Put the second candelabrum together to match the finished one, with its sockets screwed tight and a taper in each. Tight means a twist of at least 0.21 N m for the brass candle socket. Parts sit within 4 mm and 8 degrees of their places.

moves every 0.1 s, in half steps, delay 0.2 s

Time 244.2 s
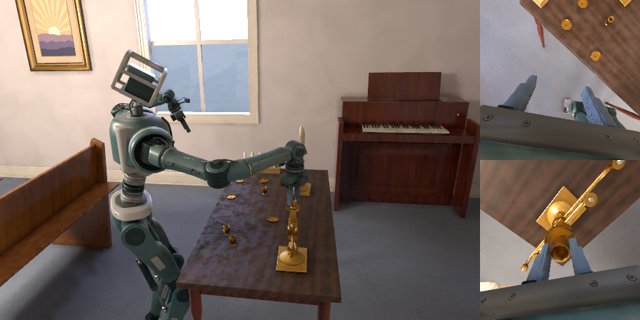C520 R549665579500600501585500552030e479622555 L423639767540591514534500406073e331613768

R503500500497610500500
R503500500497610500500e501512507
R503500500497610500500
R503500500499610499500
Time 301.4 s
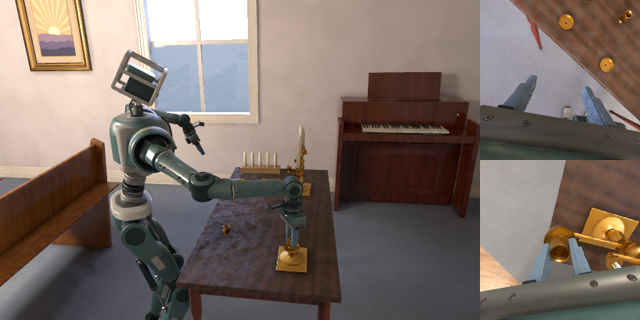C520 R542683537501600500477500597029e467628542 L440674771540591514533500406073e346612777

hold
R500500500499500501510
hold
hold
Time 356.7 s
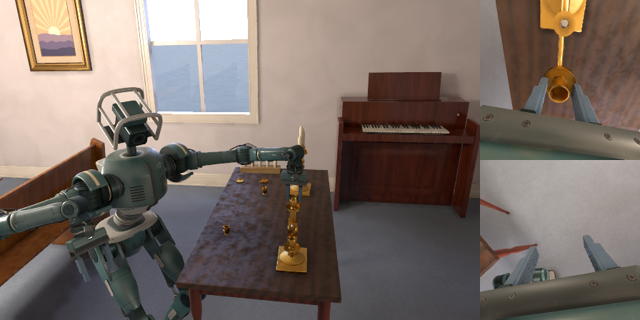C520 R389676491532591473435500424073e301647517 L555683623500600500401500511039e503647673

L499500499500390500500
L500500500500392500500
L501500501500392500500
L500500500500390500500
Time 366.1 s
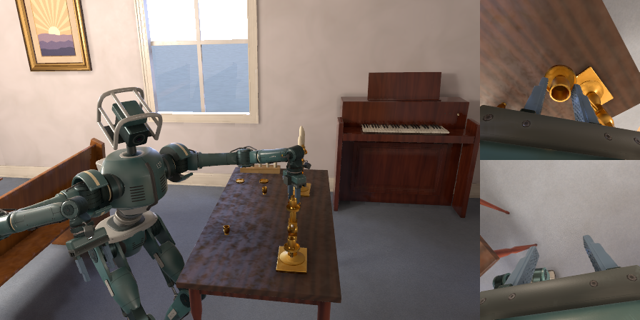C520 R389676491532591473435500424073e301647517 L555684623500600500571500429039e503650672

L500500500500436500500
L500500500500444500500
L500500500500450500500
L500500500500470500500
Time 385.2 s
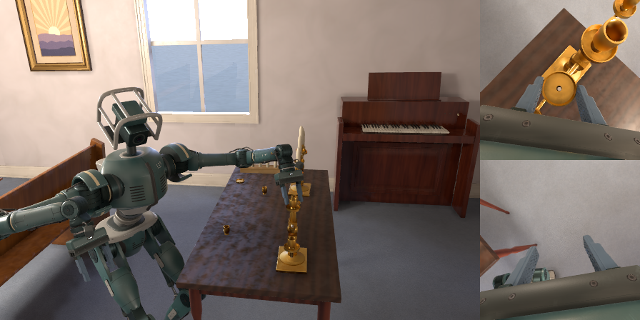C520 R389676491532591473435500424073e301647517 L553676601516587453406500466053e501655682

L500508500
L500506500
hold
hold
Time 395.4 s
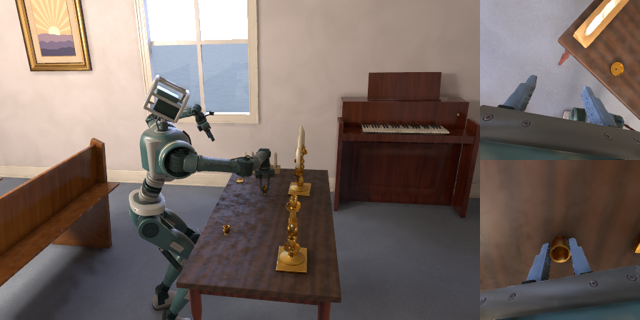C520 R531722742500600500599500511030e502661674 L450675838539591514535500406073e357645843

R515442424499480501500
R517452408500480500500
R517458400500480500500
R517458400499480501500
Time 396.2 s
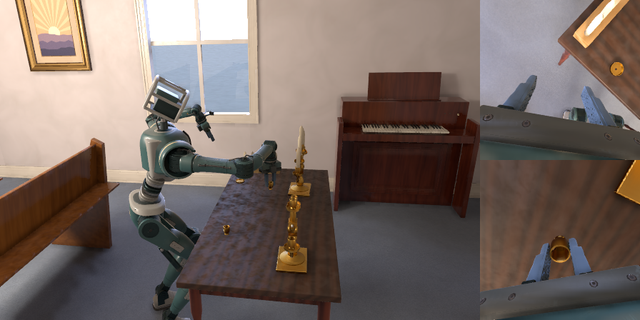C520 R537702705501600500592499539030e500651641 L450675838539591514535500406073e357645843

R519458401500480500500
R517458400500482500500
R517458400499482501500
R519458401499480501500
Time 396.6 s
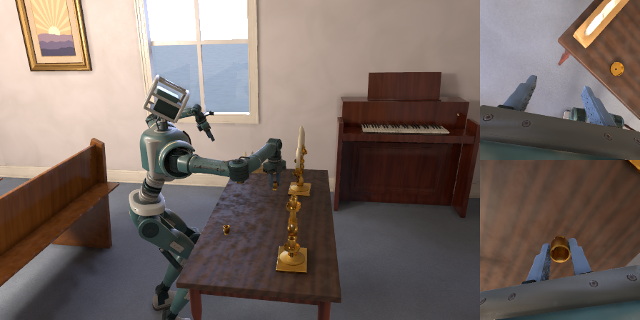C520 R541693683501600500585499553030e494648626 L450675838539591514535500406073e357645843

R519458401500480500500
R519458401500480500500
R519458401499480501500
R519458401499480501500
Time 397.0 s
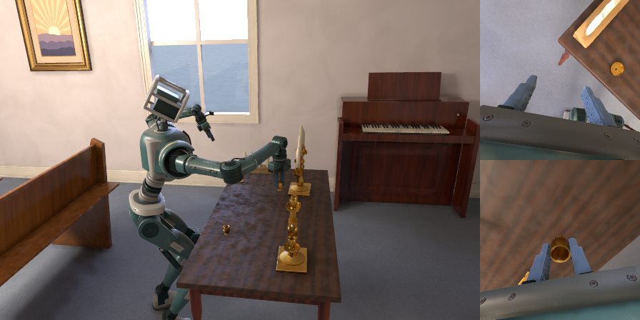C520 R545684661501600500576499565030e487645616 L450674838539591514535500406073e357645843

R519458401500480500500
R519458401500480500500
R519460401500480500500
R517462400499480499500
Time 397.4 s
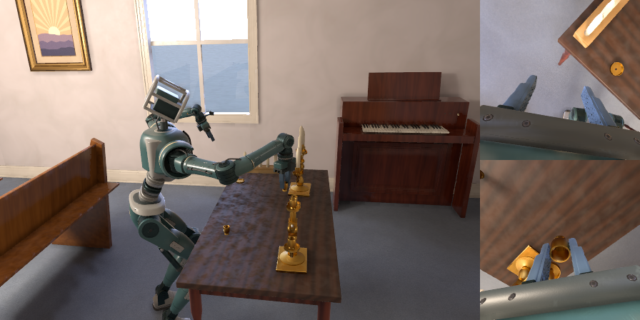C520 R548674639500600501565499576030e483643611 L450675838539591514535500406073e357645843

R516470398497478500500
R516478396499478501500
R514486400500480500500
R511494408499482499500
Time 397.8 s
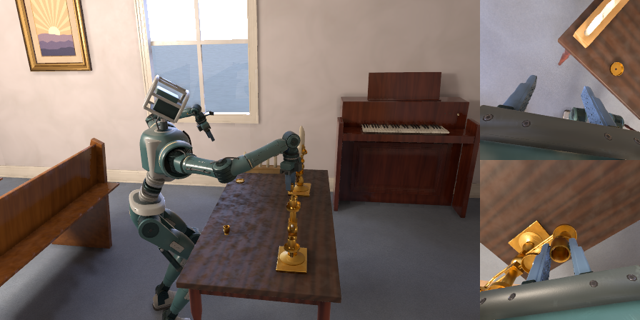C520 R552667613500600501550499586030e482640611 L450675838539591514535500406073e357645843

R508502431497486500500
R506504458497492500500
R503502480499496499500
hold
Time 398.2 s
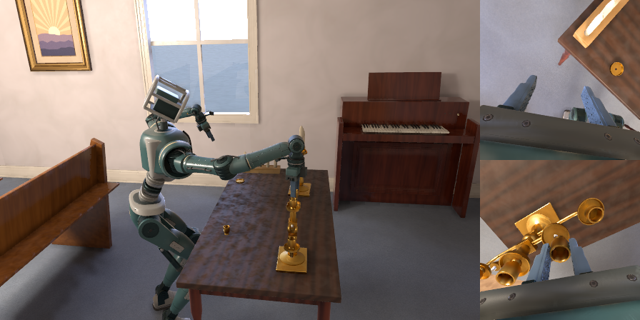C520 R553668601500600500543500590030e484638612 L450675838539591514535500406073e357645843

hold
R501500501
hold
R499506501
R494514503
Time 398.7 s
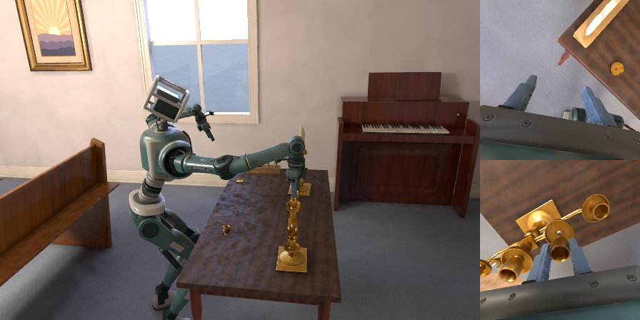C520 R553668600501600500542499591030e483638612 L450675838539591514535500406073e357645843

R493518504
R494516503
R499510501
hold
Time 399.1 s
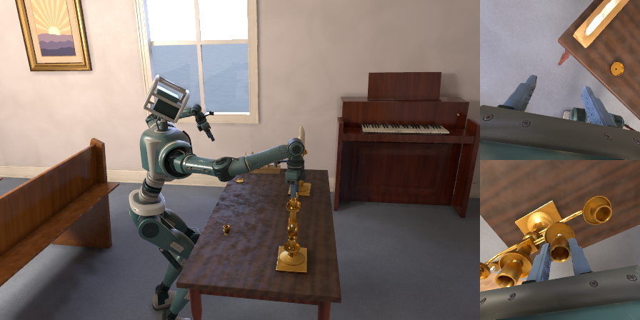C520 R552671600501600500542500591030e481640610 L450675838539591514535500406073e357645843

hold
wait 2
R497500500
R497502500
R499506501
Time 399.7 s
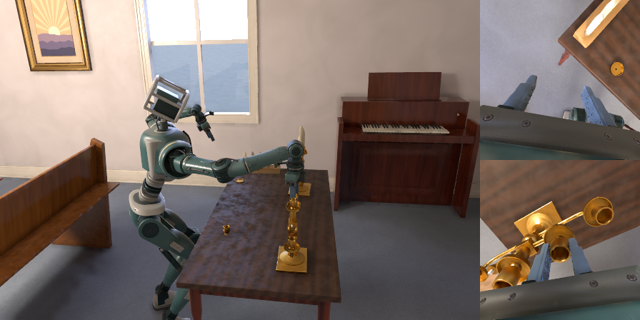C520 R552672600501600500542499591030e481641609 L450675838539591514535500406073e357645843

R501506501
R500506500
hold
R501502501
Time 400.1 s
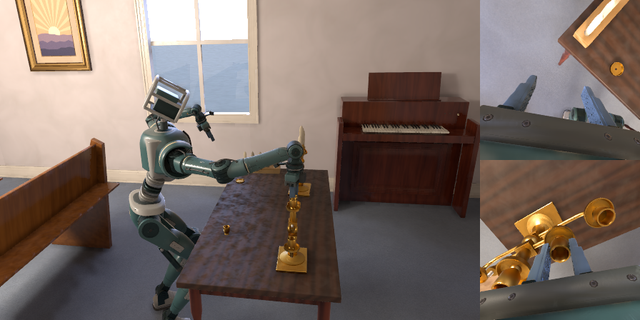C520 R552673600501600500543499591030e481641609 L450675838539591514535500406073e357645843

hold
hold
R501502501499526501500
R501502501500556500500e500494500
R501502501500582500500
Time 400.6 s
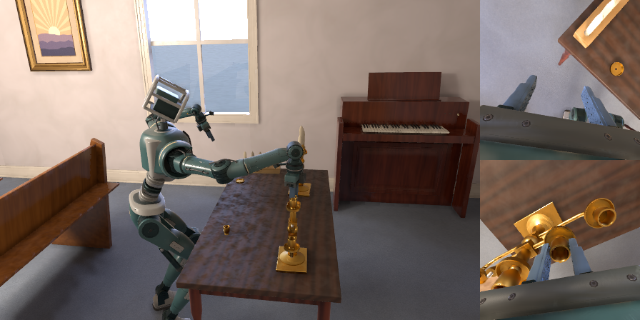C520 R552673600501600500549499587030e481641609 L450674838539591514535500406073e357645843

R501502501500600500500
R501502501499608499500
R501502501499610499500
R501502501499610499500
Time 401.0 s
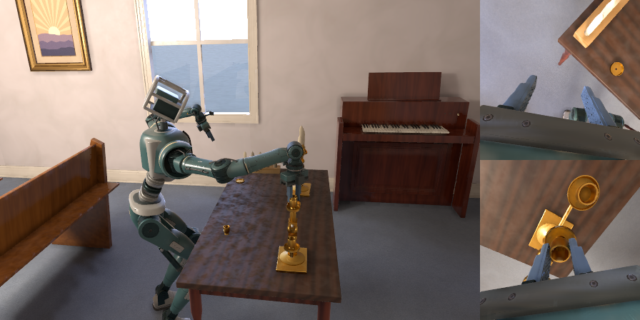C520 R552673600501600501594499534030e481641609 L450674838539591514535500406073e357645843

R501502501499610499500
R501502501499608499500
R501502501499608499500
R501502501499608499500
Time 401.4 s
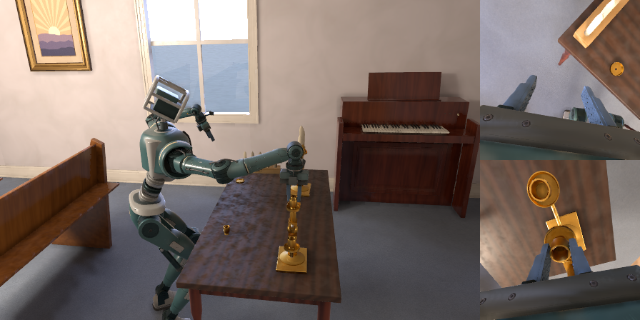C520 R552673600501600501588500453030e481641609 L450674838539591514535500406073e357645843

R501502501499610499500
R501502501499610499500
R501502501497608500500
R501502501497608500500
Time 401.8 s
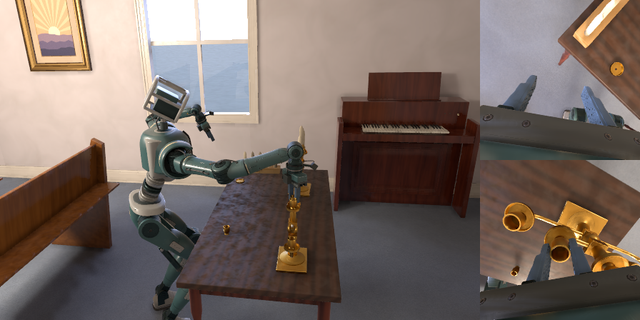C520 R552673600501600501515501401030e481642609 L450674838539591514535500406073e357645843

R501502501497610500500e496494499
R501502501497610500500
R501502501497608500500
R500502503497608500500
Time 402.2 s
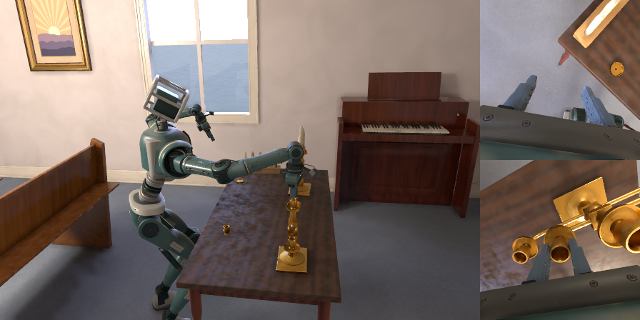C520 R552673600501600501445501416030e481641609 L450674838539591514535500406073e357644843

R500502503497610500500
R500502503497610500500
R501502501497608500500
R501504501500608500500
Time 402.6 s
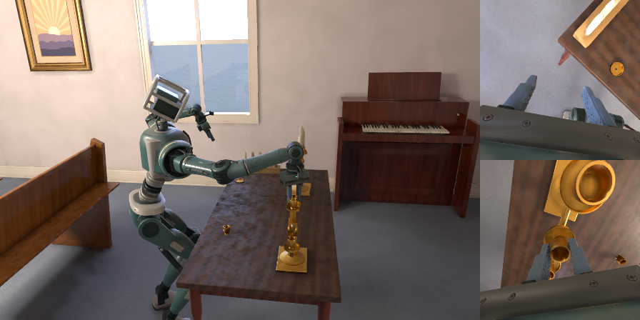C520 R552673600501600500401501484030e481642609 L450674838539591514535500406073e357644843

R501504501500610500500
R501504501499610499500
R501502501499606499500
R501502501500588500500
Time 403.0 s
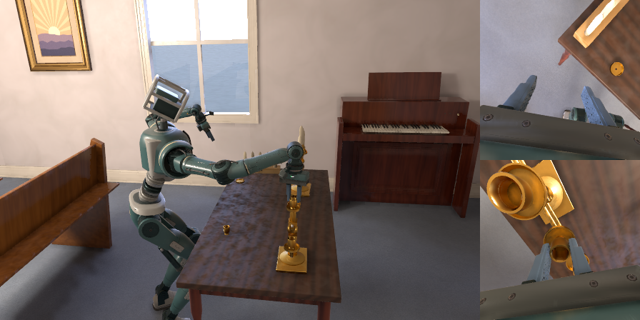C520 R552673600501600500422500562030e481643609 L450674838539591514535500406073e357644843

R501502501500568500500
R501502501499560499500
R501502501499556499500
R501502501500534500500
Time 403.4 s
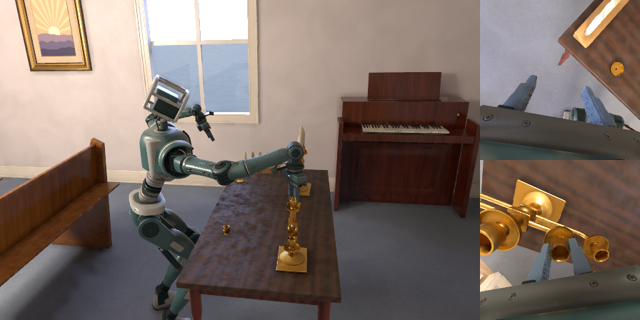C520 R552673600501600501468500595030e481643609 L450674838539591514535500406073e357644843

hold
hold
R503504503499500501510
R504504501499496501500
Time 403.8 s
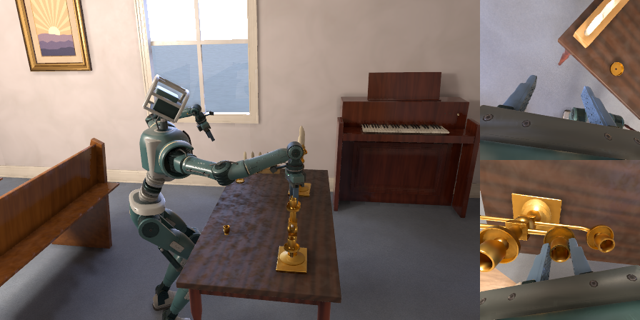C520 R552673600500600501483500599030e481643609 L450674838539591514535500406073e357644843

R504504501500472500500
R500500500500444500500
R499498499500418500500
R500500500500400500500
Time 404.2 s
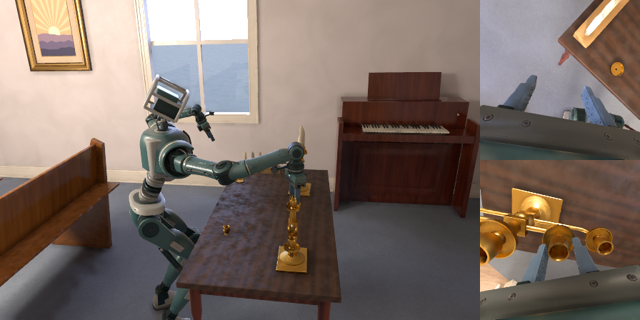C520 R552674601500600500455500590040e482643610 L450674838539591514535500406073e357644843

R500500500500392500500
R499500499500390500500
R500500500501392501500
R500500500501392501500
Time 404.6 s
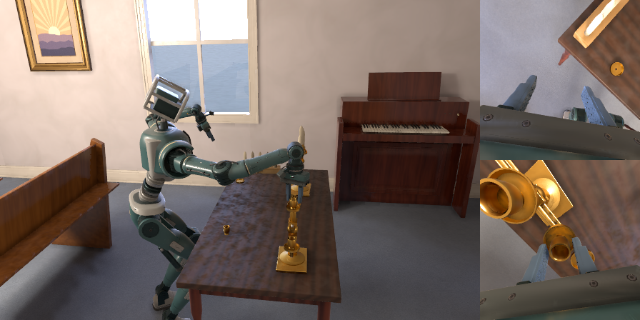C520 R552674600501600500404501529040e481643609 L450675838539591514535500406073e357644843

R500500500500390500500
R500500500500390500500
R500500500500392500500
R500500500500392500500e500490497
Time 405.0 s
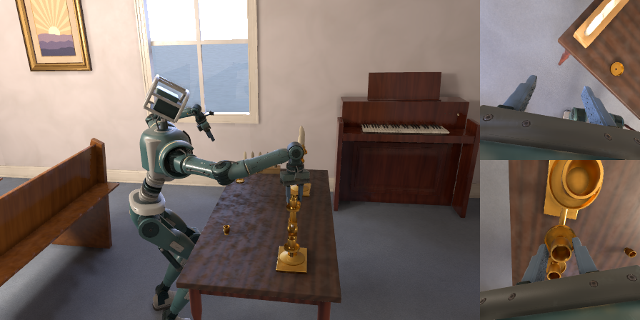C520 R552674601501600500409501458040e481643609 L450674838539591514535500406073e357644843

R500500500501392501500
R500498500501392501500
R500500500500390500500
R500500500500390500500
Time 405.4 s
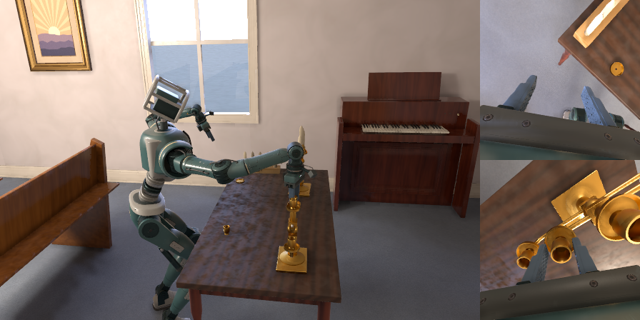C520 R552674601500600501469501405040e481641609 L450675838539591514535500406073e357645843

R500500500500392500500
R500500500500390500500
R500500500501390501500
R501500499501392501500
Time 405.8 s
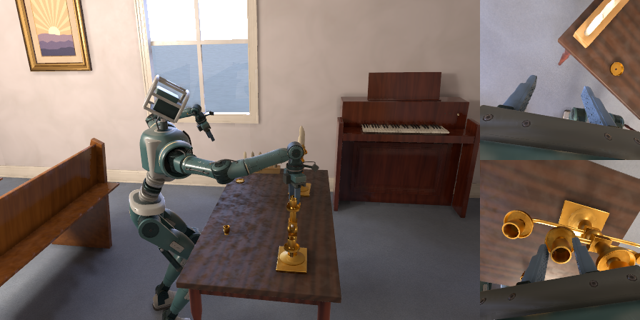C520 R552674601501600500550500413040e481642609 L450675838539591514535500406073e357645843

R500500500500392500500
R500500500500396500500
R500500500500418500500
R500500500500444500500
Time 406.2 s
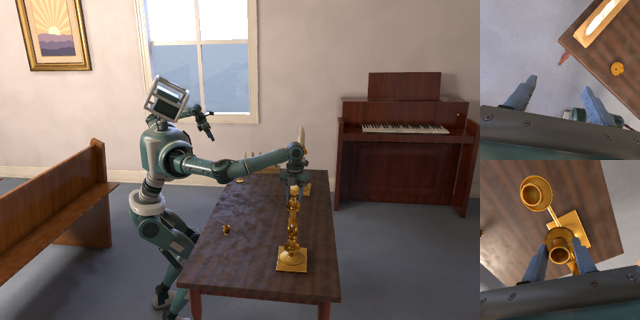C520 R552674600501600500599499484040e481641609 L450675838539591514535500406073e357645843

R500500500500456503500
R500500500500462503500
R501500501500478500500
hold
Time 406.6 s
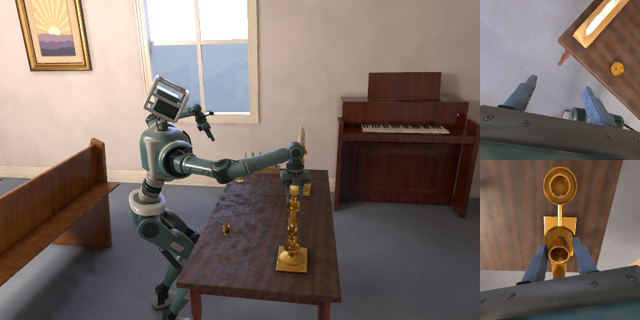C520 R552674601500600500599500514040e481641609 L450675838539591514535500406073e357645843

hold
R500500500500500500461
hold
hold
hold
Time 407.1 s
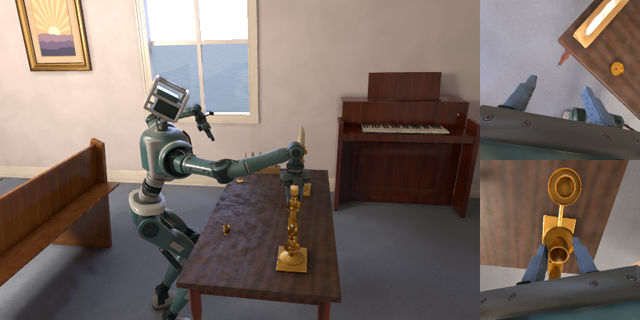C520 R552674601500600500599500517032e481641609 L450675838539591514535500406073e357645843

hold
hold
R503500500500504500500
R503500500500528500500
R503500500500556500500
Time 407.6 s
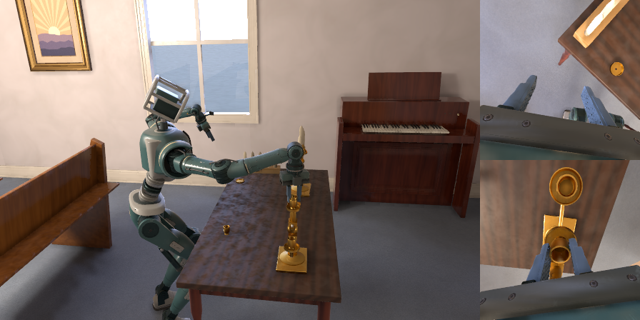C520 R552674600500600500599500516030e481641609 L450674838539591514535500406073e357645843

R503500500499582499500
R503500500499600499500
R503500500499608499500
R503500500499610499500
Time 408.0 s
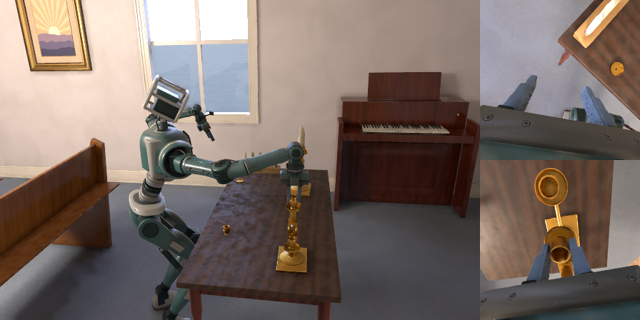C520 R552674600500600500592500460030e481642609 L450675838539591514535500406073e357645843

R503500500499610499500e500496500
R501500501499610499500
R501500501499610499500
R501500501497610500500
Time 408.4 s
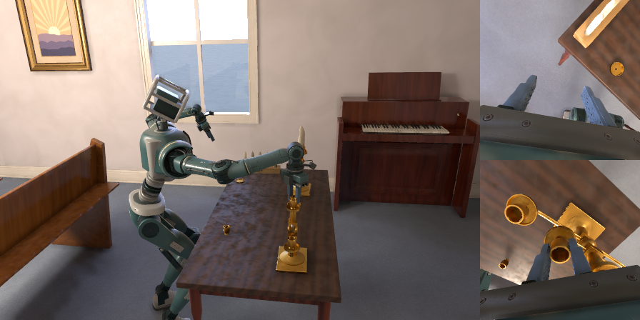C520 R552674600500600501542501409030e481641609 L450674838539591514535500406073e357645843

R501500501497610500500
R501500501497610500500
R501500501497608500500
R501500501497608500500
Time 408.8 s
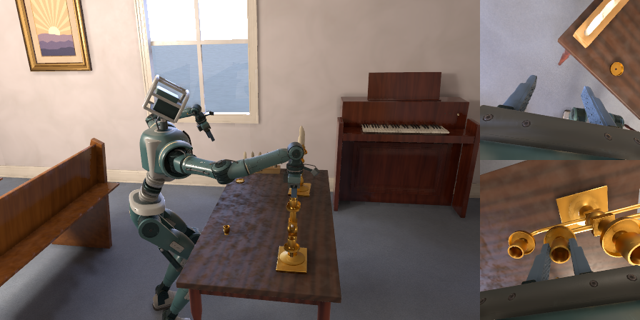C520 R552674600500600501461501408030e481642609 L450674838539591514535500406073e357645843

R503500503497610500500
R503500503497608500500
R503500503497608500500
R503500503497610500500e497496500
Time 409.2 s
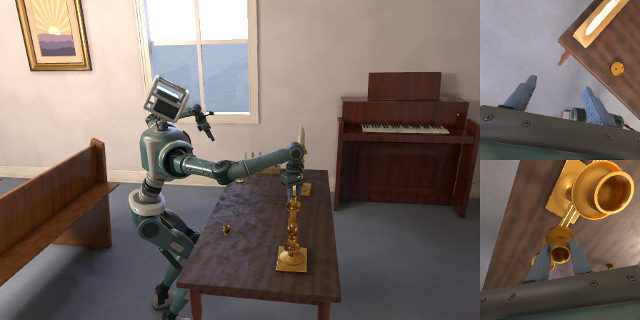C520 R552674600501600501406501467030e481643609 L450674838539591514535500406073e357645843

R503500503497610500500
R503500503497608500500
R504500504497608500500
R504500504499604499500
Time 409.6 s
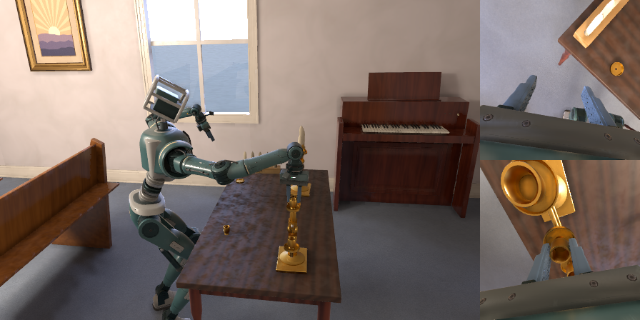C520 R552674600501600501412500548030e481642609 L450674838539591514535500406073e357645843

R504500504499582499500
R506500503499556499500
R506500503499544499500
R506500503499538499500
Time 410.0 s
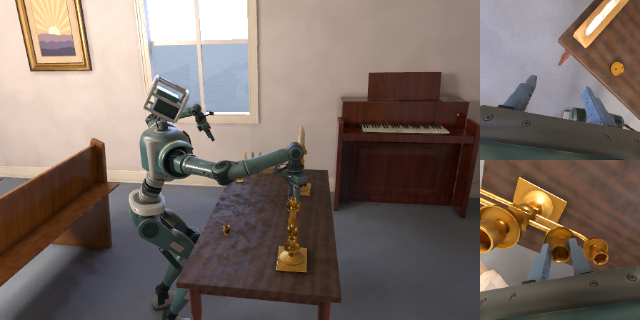C520 R552674600500600501462500593030e481643609 L450674838539591514535500406073e357645843

R506500503499522499500
hold
hold
R501500501500500500500
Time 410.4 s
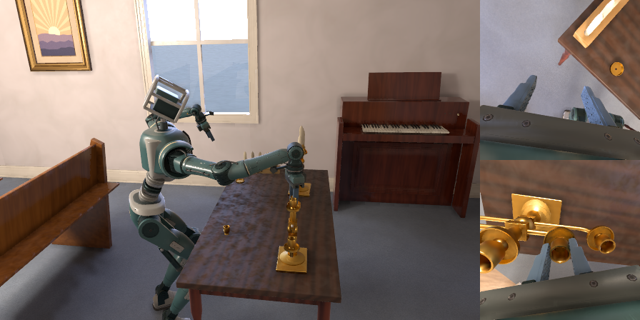C520 R552674600500600501484499599030e482643609 L450674838539591514535500406073e357645843

hold
hold
hold
R500500500500500500500
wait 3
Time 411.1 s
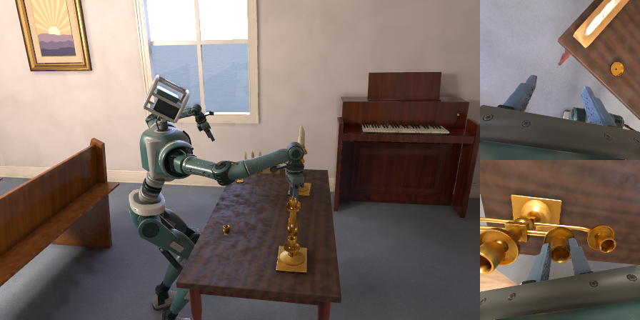C520 R552674600500600501485499599030e481643609 L450675838539591514535500406073e357645843

R500500500500500500510
R501500501500498500500
R503500500499498499500
R503500500
hold
R500500500500482500500
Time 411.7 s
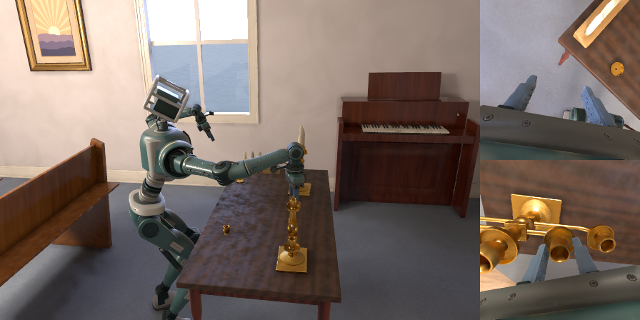C520 R552674600501600500484500599040e481643609 L450675838539591514535500406073e357645843

R500500500500456500500
R500500500500428500500
R500500500501406501500
R500500500500396503500
